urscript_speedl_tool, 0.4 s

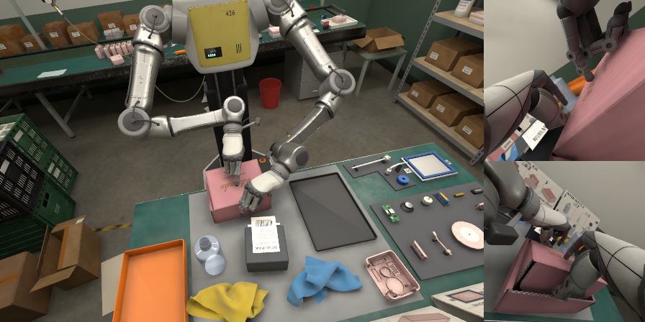R -66 618 519, -3 95 -30, -7 -30 -95, 45, tips 11 7 134, 16 91 136, 7 47 80, -11 44 72. L -41 647 401, -43 82 -38, 61 57 54, 8, tips 16 -33 134, 16 -68 136, 7 -47 80, -11 -43 71. Base. Camera 733, -6 72 69, 100 9 0

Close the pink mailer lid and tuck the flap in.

speedl(in_tool([-0.008, 0.003, -0.003, 0.12, 0.00, 0.00]), a=5) # right
rq_move(158) # right
set_thumb([0.001, -0.009, 0.000]) # right
set_index([-0.001, 0.012, 0.000]) # right
set_middle([0.000, 0.002, -0.004]) # right
set_ring([0.000, 0.000, 0.000]) # right
speedl(in_tool([0.000, 0.000, 0.000, 0.00, 0.00, 0.00]), a=5) # left
rq_move(209) # left
set_thumb([-0.003, 0.020, 0.000]) # left
set_index([0.001, -0.016, 0.000]) # left
set_middle([0.000, 0.000, 0.000]) # left
set_ring([0.000, 0.000, 0.000]) # left
set_base([0.000, 0.000, 0.000])
